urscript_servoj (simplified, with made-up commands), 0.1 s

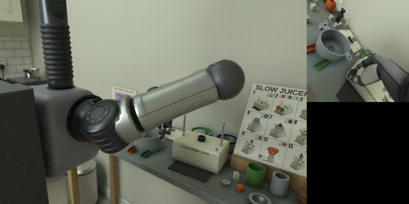R joints 127 47 53 135 -118 -59 85, 428 -61 967, 0 0 -100, 98 18 0, 6, tips 13 25 104, 13 51 105, 6 38 53, -9 36 47. Torso joints 765. Base. Camera -230 -524 1331, 76 59 -28, 62 -78 2
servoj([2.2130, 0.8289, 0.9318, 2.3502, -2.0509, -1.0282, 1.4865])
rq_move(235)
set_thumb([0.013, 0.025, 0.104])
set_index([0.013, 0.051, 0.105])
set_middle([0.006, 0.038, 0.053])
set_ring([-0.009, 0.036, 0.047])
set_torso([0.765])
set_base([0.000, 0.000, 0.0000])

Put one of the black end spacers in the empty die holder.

servoj([2.2074, 0.7831, 0.9542, 2.3396, -2.0428, -1.0635, 1.5656])
rq_move(255)
set_thumb([0.014, 0.039, 0.099])
set_index([0.015, 0.037, 0.100])
set_middle([0.006, 0.037, 0.054])
set_ring([-0.008, 0.035, 0.047])
set_base([0.000, 0.000, 0.0001])
